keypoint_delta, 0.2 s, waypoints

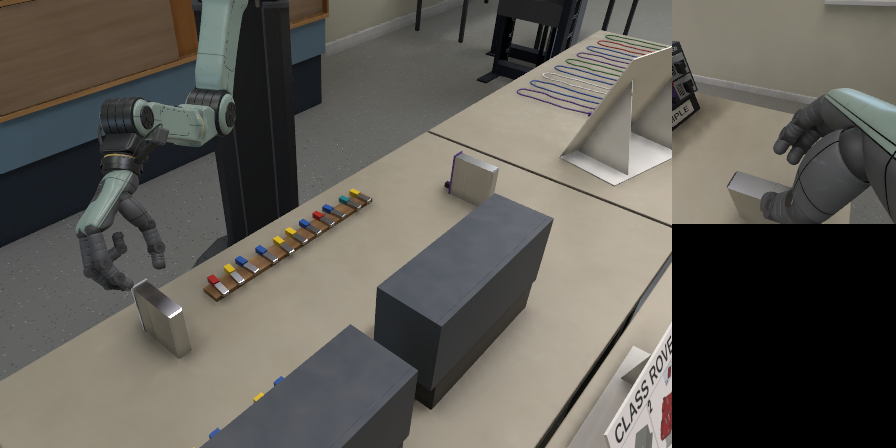R -318 601 670, 45 81 -37, -63 0 -78, 45, tips 19 24 149, 31 89 150, 8 88 150, -14 48 80. Base. Camera 754, 0 60 80, 100 0 0

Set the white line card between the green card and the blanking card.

R502506500502501503495501497t500500500i500501500m500500500r500500500 B500500500
